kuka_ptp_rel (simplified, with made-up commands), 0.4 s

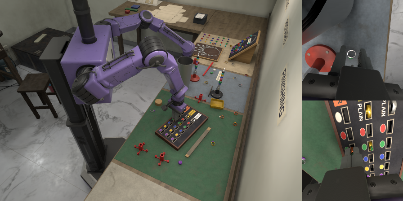R joints 124 -5 20 101 -24 -31 8, 460 -102 52, 0 0 -100, 69 -72 0, 5. L joints 92 41 54 66 -47 -73 -99, 577 330 31, -7 -7 -100, -68 73 0, 30. Torso joints 798. Base. Camera 294 -843 930, 3 71 -70, 100 -5 -1

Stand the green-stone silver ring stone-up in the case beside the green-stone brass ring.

R: PTP_REL {A1 -1.15, A2 -0.61, A3 -0.44, A4 -0.56, A5 -0.33, A6 0.94, A7 -0.02}
R: GRIP(0.4)
L: PTP_REL {A1 -1.46, A2 -0.94, A3 -0.12, A4 -1.53, A5 0.05, A6 1.21, A7 -1.05}
